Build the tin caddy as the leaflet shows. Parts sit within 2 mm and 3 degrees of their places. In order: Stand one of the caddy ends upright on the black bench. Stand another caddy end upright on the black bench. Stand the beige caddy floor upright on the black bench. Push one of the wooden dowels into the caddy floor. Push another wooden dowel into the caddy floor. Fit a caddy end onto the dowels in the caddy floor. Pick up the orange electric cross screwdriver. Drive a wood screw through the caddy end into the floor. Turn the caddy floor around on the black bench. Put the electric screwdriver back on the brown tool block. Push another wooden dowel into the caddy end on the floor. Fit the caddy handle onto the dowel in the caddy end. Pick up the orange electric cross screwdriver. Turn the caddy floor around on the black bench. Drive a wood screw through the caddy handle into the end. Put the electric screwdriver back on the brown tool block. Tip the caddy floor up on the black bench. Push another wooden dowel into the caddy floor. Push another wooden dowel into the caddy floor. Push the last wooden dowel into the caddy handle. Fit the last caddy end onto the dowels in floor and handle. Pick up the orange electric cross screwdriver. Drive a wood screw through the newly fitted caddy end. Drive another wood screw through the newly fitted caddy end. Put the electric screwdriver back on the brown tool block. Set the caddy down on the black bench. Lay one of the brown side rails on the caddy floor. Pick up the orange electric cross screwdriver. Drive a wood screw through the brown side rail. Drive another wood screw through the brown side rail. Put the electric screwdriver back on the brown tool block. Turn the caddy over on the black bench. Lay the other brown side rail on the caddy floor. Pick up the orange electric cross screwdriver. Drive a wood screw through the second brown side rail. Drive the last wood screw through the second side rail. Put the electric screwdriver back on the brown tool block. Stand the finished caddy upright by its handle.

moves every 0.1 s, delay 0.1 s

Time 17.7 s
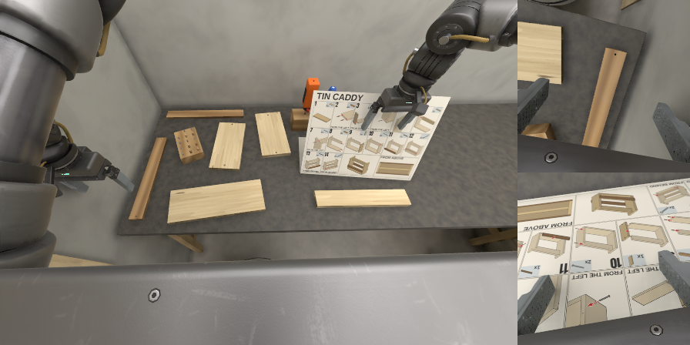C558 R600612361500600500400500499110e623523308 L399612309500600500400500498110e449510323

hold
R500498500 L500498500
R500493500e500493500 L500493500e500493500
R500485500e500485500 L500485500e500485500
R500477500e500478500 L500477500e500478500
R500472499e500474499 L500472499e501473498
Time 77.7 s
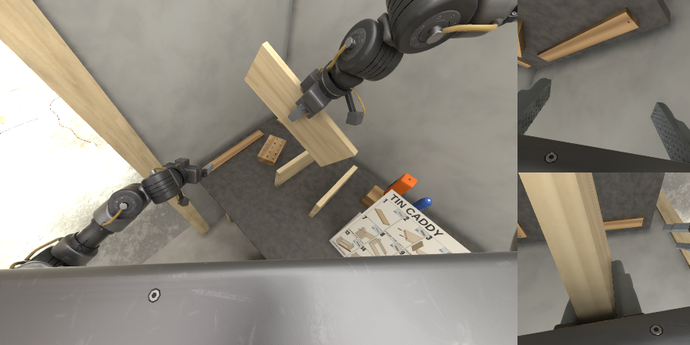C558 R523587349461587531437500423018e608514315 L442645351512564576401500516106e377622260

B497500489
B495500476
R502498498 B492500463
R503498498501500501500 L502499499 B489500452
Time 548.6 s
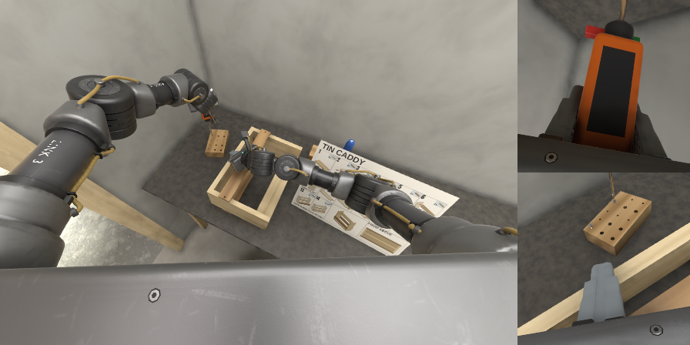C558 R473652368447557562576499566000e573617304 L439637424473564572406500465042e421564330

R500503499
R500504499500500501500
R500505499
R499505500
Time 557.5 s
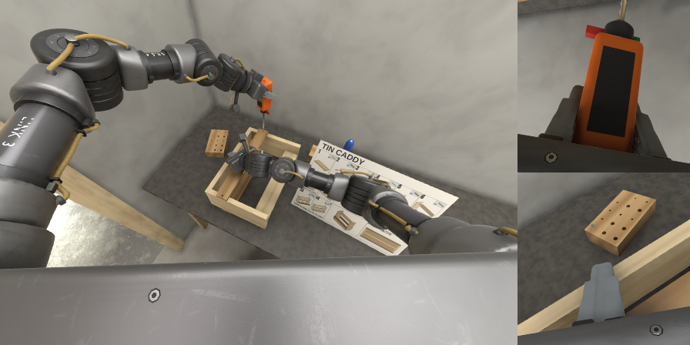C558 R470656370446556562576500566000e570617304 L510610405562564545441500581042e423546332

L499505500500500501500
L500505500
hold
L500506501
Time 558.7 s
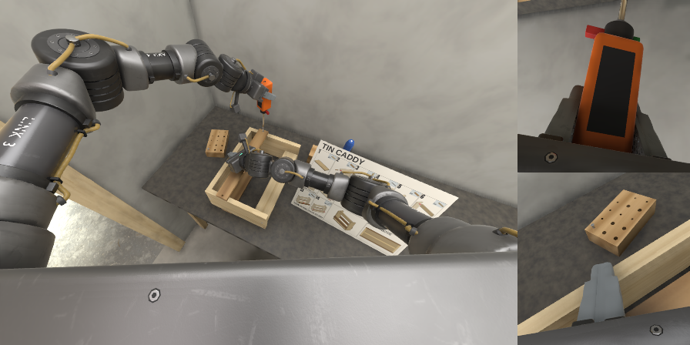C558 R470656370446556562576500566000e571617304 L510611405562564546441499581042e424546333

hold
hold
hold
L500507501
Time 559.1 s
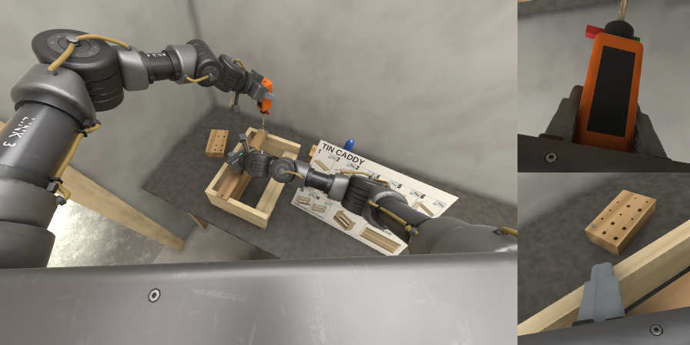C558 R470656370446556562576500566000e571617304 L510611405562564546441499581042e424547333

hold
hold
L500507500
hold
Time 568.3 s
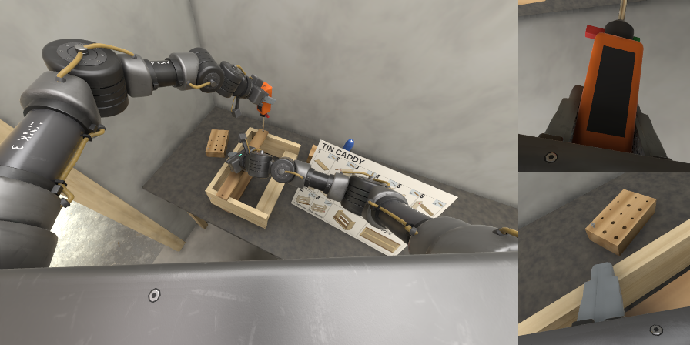C558 R470656370446556562576500566000e571618305 L510615405561563547440499580042e424550333

L500517501
L500518501
hold
hold
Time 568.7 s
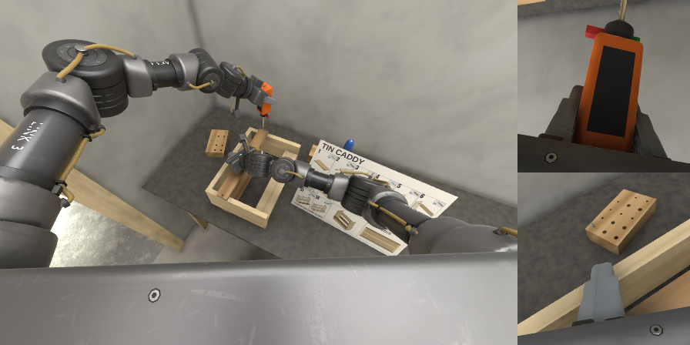C558 R470656370446556562576500566000e571618305 L510615405562563547440499580042e424550333

L501518502
hold
L501518501
L500518501
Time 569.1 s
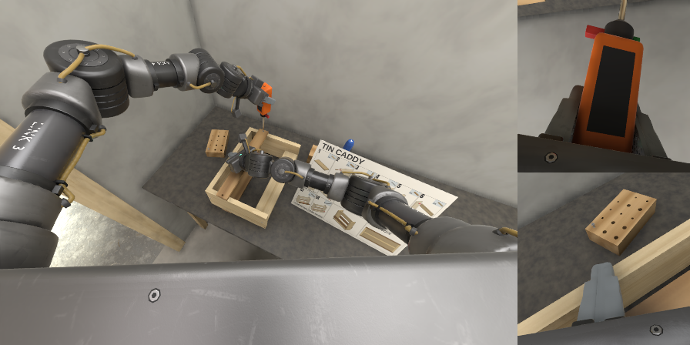C558 R470656370446556562576500566000e571618305 L510615406561564547440499580042e424550333

L500519501
hold
hold
hold
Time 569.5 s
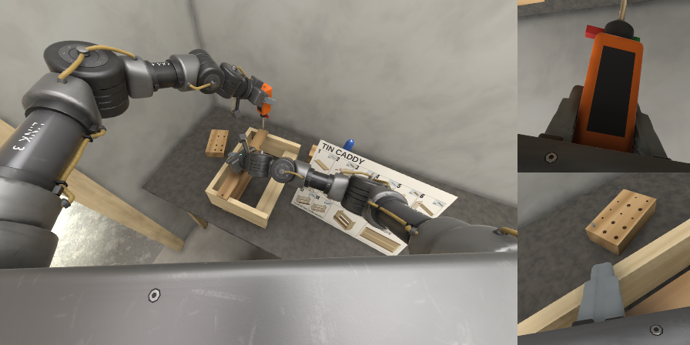C558 R470656370446556562576500566000e571618305 L510615406561563547440499580042e424551334

L501519501
L500519501
L500520501
hold
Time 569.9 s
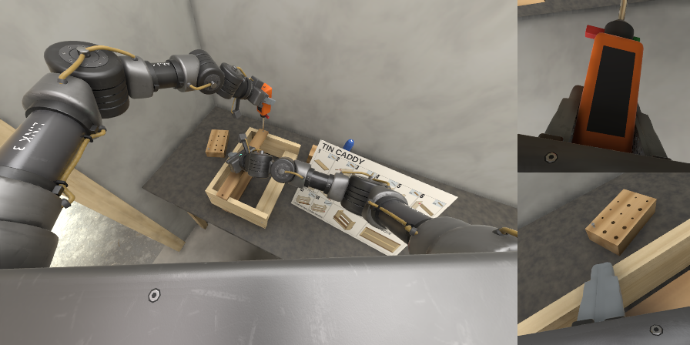C558 R470656370446556562576500566000e571618305 L510615406561563547440499580042e424551334

hold
L501519502
hold
hold
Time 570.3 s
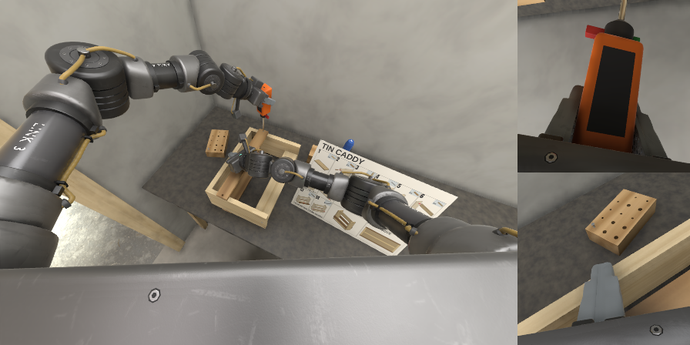C558 R470656370446556562576500566000e571618305 L510616406561563547440499580042e424551334

hold
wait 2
L500519501
hold
hold
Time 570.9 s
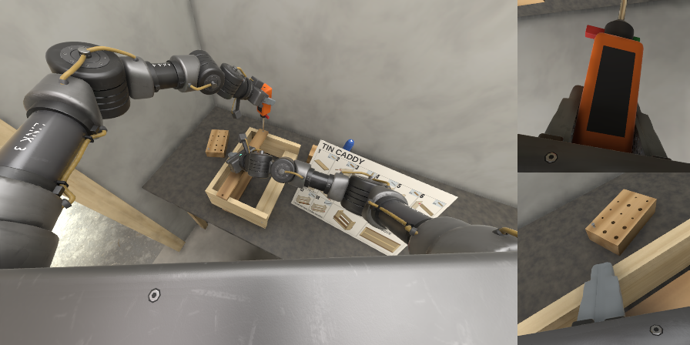C558 R470656370446556562576500566000e571618305 L510616406561563547439499579042e424551334

hold
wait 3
Re501500500 L501515501e503504500
L501510501
L501501501
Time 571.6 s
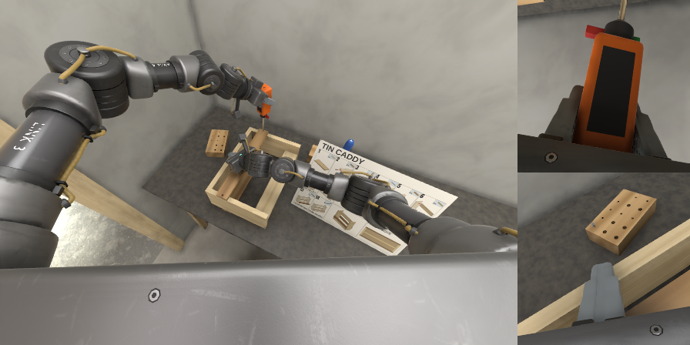C558 R470656370446556562576500566000e571617305 L510616405561563547439499580042e424550333

L499491501499502500500
L491483501499498500500
L479478500500493500500
L460485498500488500500e467485494
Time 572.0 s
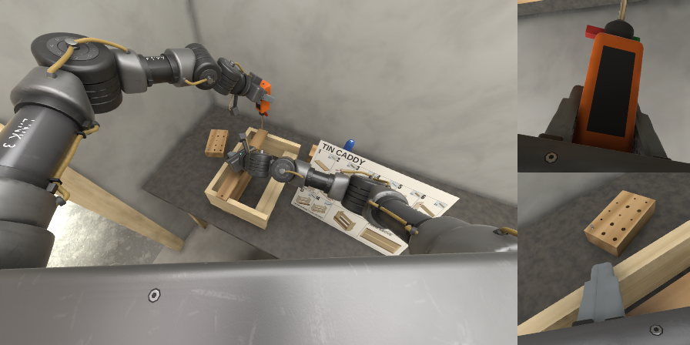C558 R470655370446556562576500566000e570617304 L507611404560564548437500578042e420546331

L445495498500483500500e458491491
L436507499500480500500e456497489
L437515499500480500500e460504488
L436521498500480500500e463508488
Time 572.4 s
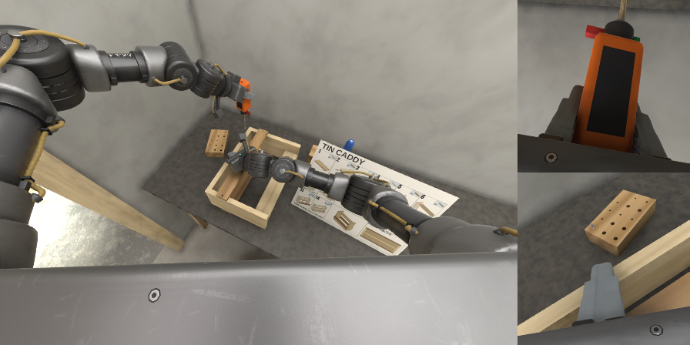C558 R470656370446556562576500566000e571617304 L483612404546564562420499560042e403545328

L438523497500480500500e467510488
L439525497500480500500e470513488
L439526498500480500500e473514488
L440527497499481500500e475516487
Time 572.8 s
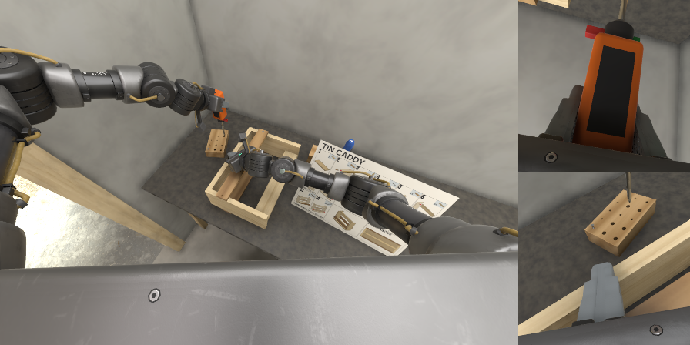C558 R470655370446556562575500566000e571617304 L459621404527564572407500536042e391549323

L443527497499482500500e480515488
L458528498500487500500e486517491
L474528498500492500500e495519495
L489523499500496500500e501514499
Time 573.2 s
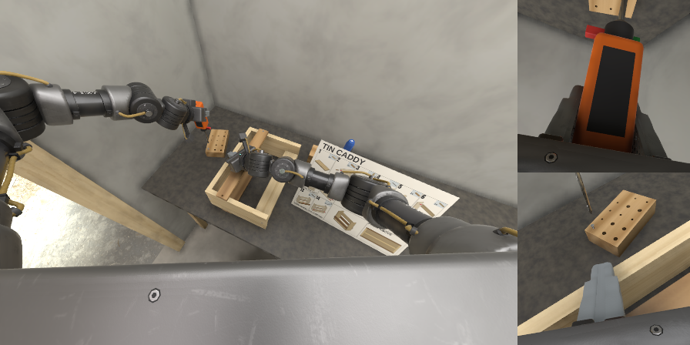C558 R470655370446556562576500566000e571617304 L441634403513564576401500517042e385556319

L496516500
L500508500
hold
hold
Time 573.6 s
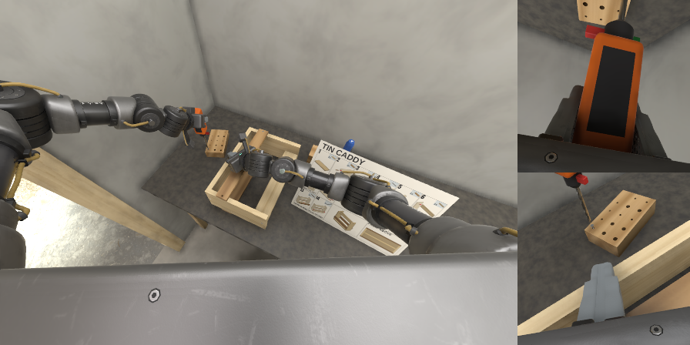C558 R470655370446556562576500566000e571617304 L440637403512564576401500516042e385559319

hold
hold
L500501501
L500503502
L500506502
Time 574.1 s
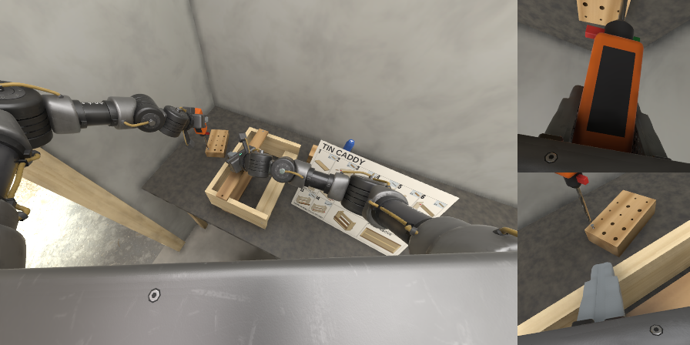C558 R470655370446556562576500566000e571617304 L440638403512564576401500516042e385559320

L501507501
L501506500
L500505500
hold
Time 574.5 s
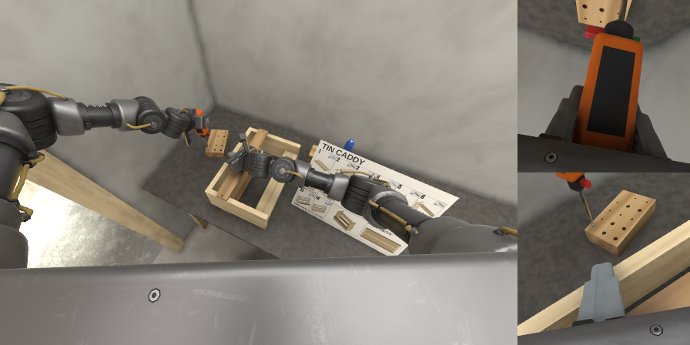C558 R470656370446556562576500566000e570617304 L440639404512564576401500516042e386560320

hold
hold
hold
hold
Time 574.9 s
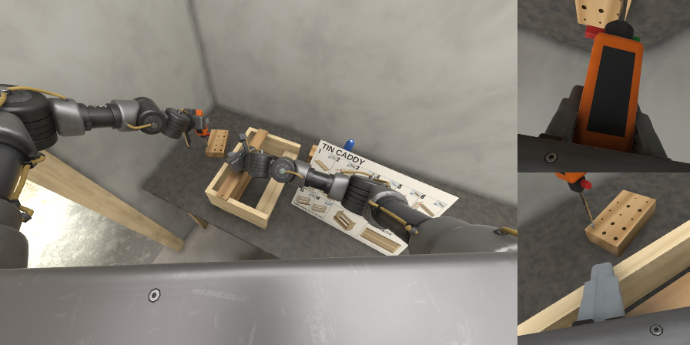C558 R470655370446556562576500566000e571617304 L440640404512564576401500516042e386561320

hold
hold
hold
hold
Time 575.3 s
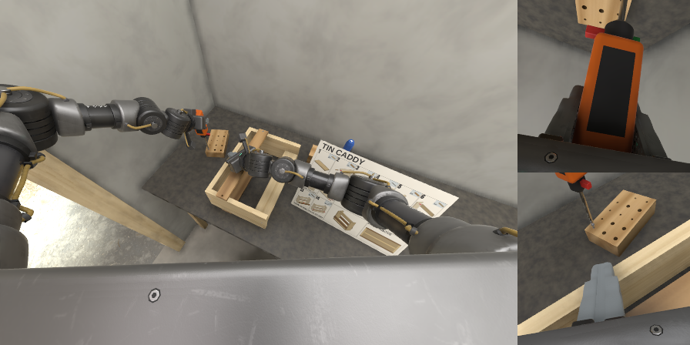C558 R470655370446556562576500566000e571617304 L440640404512564576401500516042e386561320

hold
L500503500
Le505492504
Le511485508
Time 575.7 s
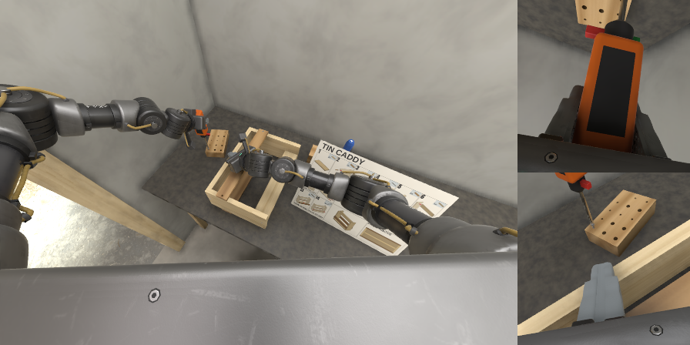C558 R470656370446556562576500566000e571617304 L440640404512564576401500516042e386560320

Le513483509
Le511487507
hold
hold
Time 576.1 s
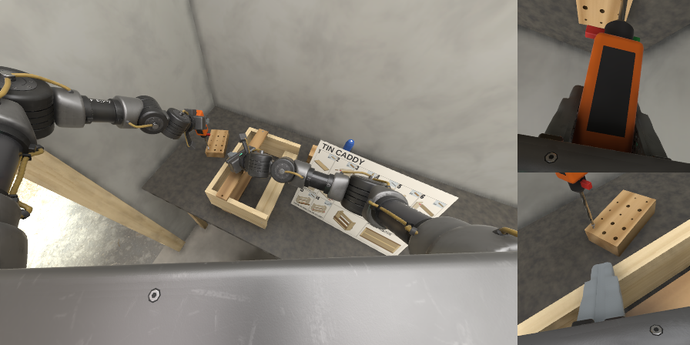C558 R470656370446556562576500566000e570617304 L440640404512564576401500516042e390554323

hold
hold
hold
hold
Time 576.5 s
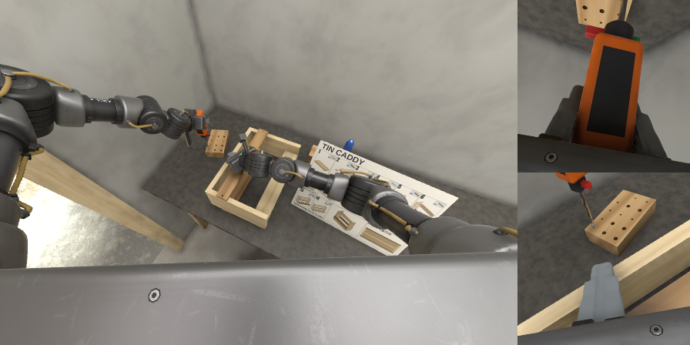C558 R470656370446556562576500566000e571617304 L440640404512564576401500516042e390554323

hold
hold
hold
hold
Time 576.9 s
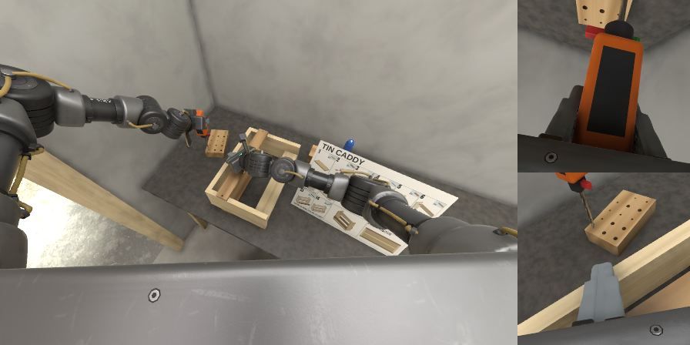C558 R470656370446556562576500566000e571617304 L440640404512564576401500516042e390554323

hold
hold
L499500501
L498497501e496500498
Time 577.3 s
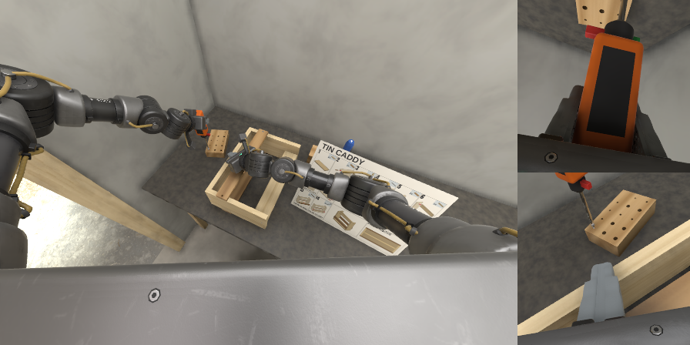C558 R470656370446556562576500566000e570617304 L440640403512564576401500516042e390554323

L498487502500500501500e492498496
L500476501500501501500
L505465498499504501500
L512461493498508501500
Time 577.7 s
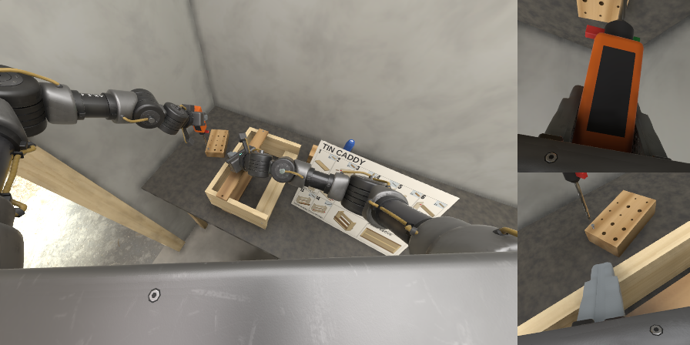C558 R470655370446556562576500566000e571617304 L440632403513565575402499518042e387550321

L524456486496516502500e494465496
L535452479495525503500e495458494
L539448475494529503500e497456493
L537446471494530504500e496457490
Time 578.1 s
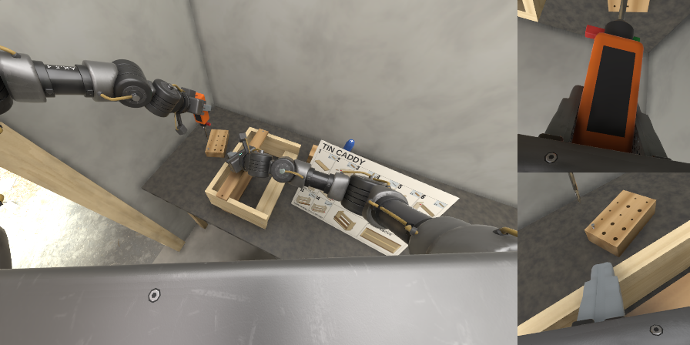C558 R470655370446556562576500566000e571617304 L452613396531570564411498546042e385535319

L534446467495531503500e497460489
L533447461496534503500e496462487
L530453455496536502500e497467487
L529458450497538502500e498472488
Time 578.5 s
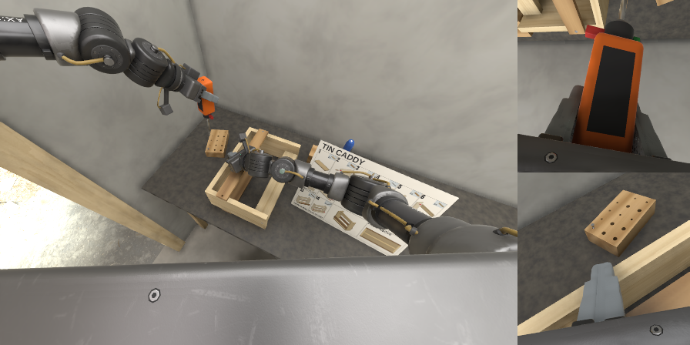C558 R470656370446556562576500566000e571617304 L465593381552575541440498580042e383520314

L526466444497540500500e497478489
L522473441498541499500e497484491
L515484437498541498500e497491493
L510494436498541496500e496497495
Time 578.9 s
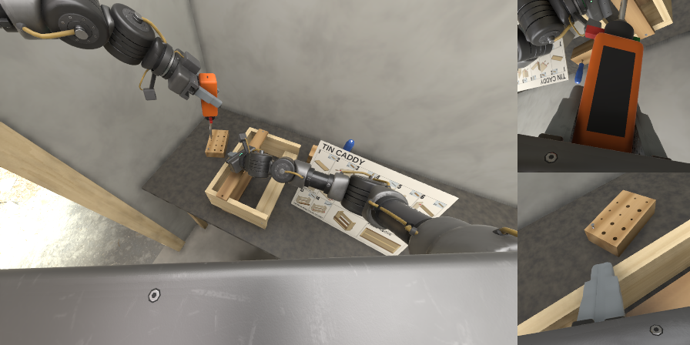C558 R470656370446556562576500566000e570617304 L473582357565575507490500600042e381513310

L504506434498541494500e497504499
L499516435498540493500e498509503
L495529440497536493500e499515507
L492539447497531493500e503520511
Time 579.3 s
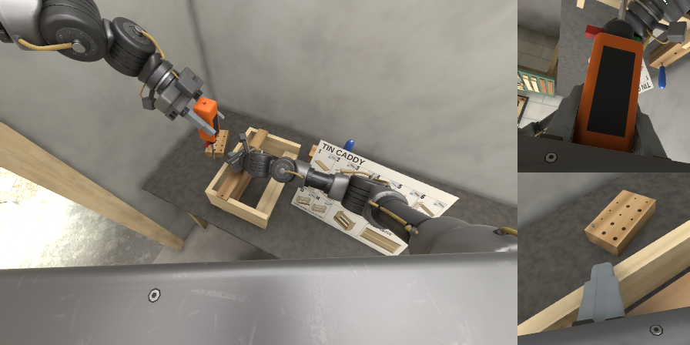C558 R470656370446556562576500566000e571617304 L473588332565570470542501591042e380516310

L492543459497524494500e505525513
L494539474498516495500e503528512
L497531487e502524509
L499520496
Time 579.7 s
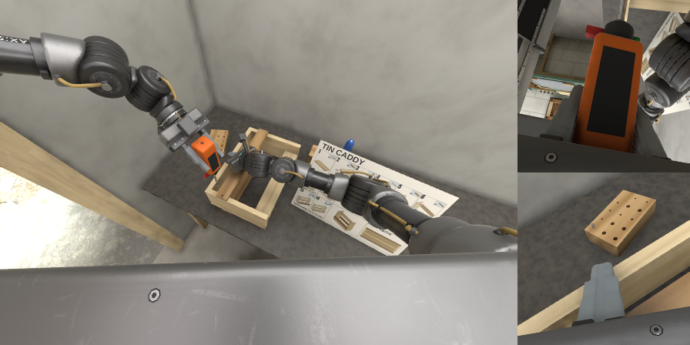C558 R470656370446556562576500566000e571617304 L470603319560564452563500578042e381527315

L500509500
L500503501
L500500501
hold
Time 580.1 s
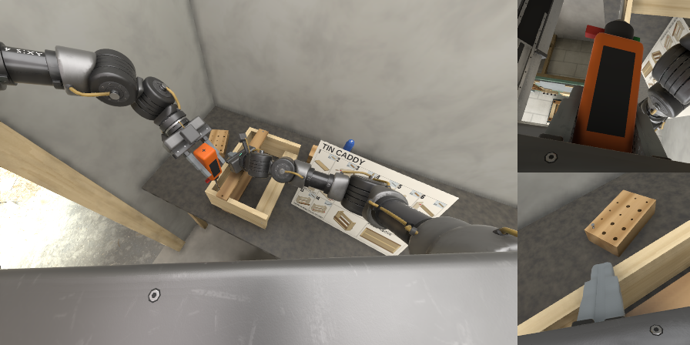C558 R470656370446556562576500566000e571617304 L470606319560564452563500578042e382528316

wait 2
L496491510
L492485521
L486485539
L481493552
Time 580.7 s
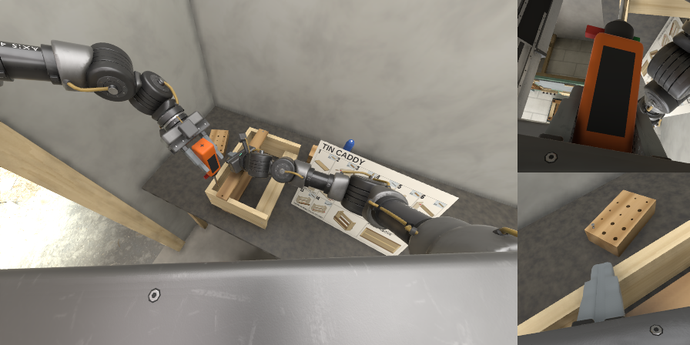C558 R470656370446556562576500566000e571617304 L468602325560564452563500578042e383526316

L478501562500497500500
L478509565500493500500
L478513567500484500500
L478514568500476500500
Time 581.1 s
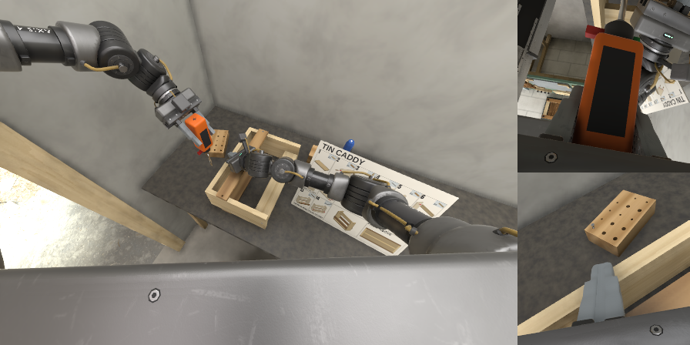C558 R470656370446556562576500566000e570617304 L460603349563564456558500582042e390529320

L478515569501469500500
L477516569501467500500
L477520568500466500500
L479526565500466500500
